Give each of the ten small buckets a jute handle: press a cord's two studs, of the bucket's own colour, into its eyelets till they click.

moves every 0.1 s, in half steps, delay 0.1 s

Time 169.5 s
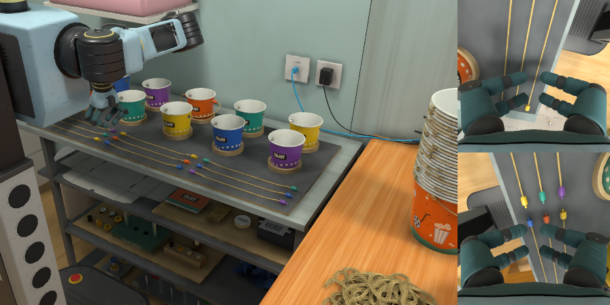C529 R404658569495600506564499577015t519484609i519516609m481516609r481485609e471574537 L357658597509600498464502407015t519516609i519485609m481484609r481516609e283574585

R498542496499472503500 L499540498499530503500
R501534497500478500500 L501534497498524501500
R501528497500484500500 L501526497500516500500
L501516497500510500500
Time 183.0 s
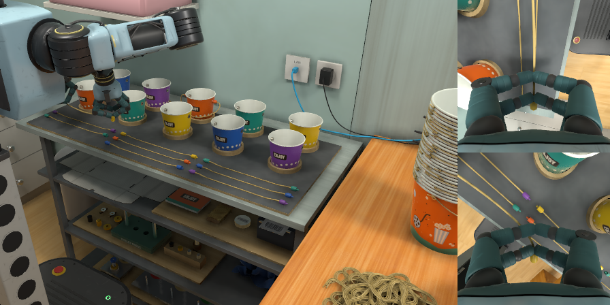C529 R416648573503597525600495507000t519496611i519507611m481507610r481493610e476568523 L368649598516597517453523415000t519504610i519493611m481493610r481507610e290573611

R662476468517612520500e562500343 L656476465517496493500
R655482468519610519500 L650482468514498493500
R644488469522608520500 L640488469514498493500
R633494468523608522500 L630494472514498493500
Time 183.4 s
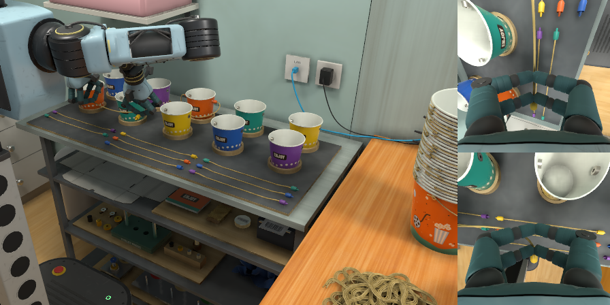C529 R441645569509594531586509449000t519496611i519507611m481507610r481493610e485569498 L392646593518595525455531416000t519504610i519493611m481493610r481507610e318574616

R623502467524610524500 L623500471514496493500
R616506463525610525500 L621504472514496493500
R610508464527608526500 L617508472514496493500
R603510468529606525500 L614508476514496493500
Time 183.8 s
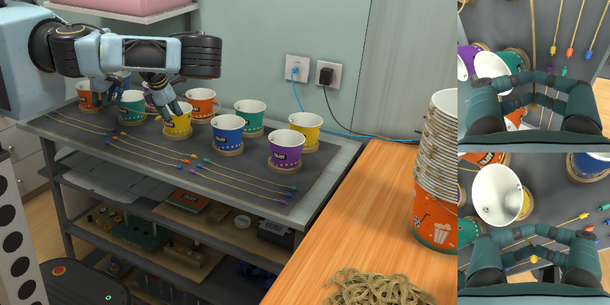C529 R458645564515592536547525416000t519496611i519507611m481507610r481493610e486572483 L409646589520593532458538418000t519504610i519493611m481493610r481507610e334576614

R591512475528598523500 L603510484515498494500
R577514487527590522500 L592510494515498494500
R558516503525576518500 L578512511515500494500
R542520523523562513500e506504520 L567514528514500493500
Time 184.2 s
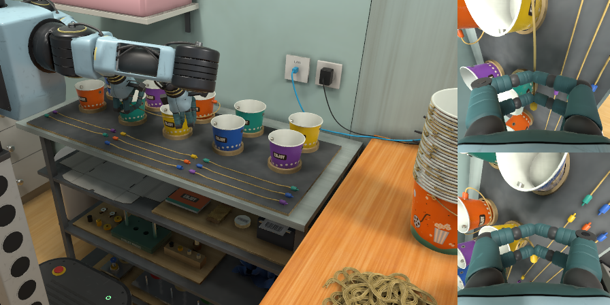C529 R474648561524588540490543411000t519496611i519507611m481507610r481493610e484574470 L427648587522589541460546421000t519504610i519493611m481493610r481507610e353578605

R530530540521550509500e510504549 L559520548515500494500
R522536554519542506500 L555524561515500494500
R517536559515532503500 L547524563513500495500
R516530555510522502500 L540520558512500496500
